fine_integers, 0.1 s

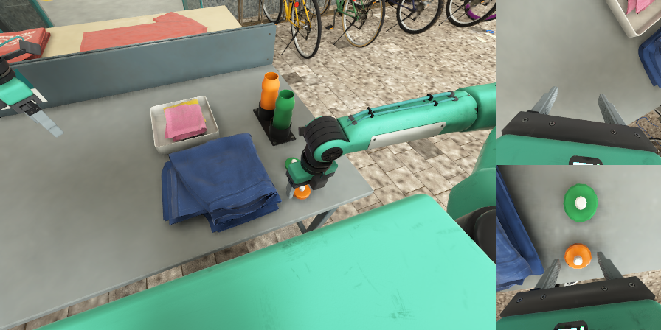R 341 -261 25, -1 0 -100, 2 -100 0, 73. L 638 330 185, -1 -1 -100, -78 -62 1, 81. Base. Camera 123 -23 542, 55 -18 -82, -32 -95 0
34101,-26120,2454,-31413,-325,107,7307,63760,32984,18502,28208,-13602,-22,8074,0,0,0

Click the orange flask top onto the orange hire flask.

34162,-26098,2274,-31414,-322,99,7307,63775,33014,18483,28204,-13601,-20,8074,-10,-1,0
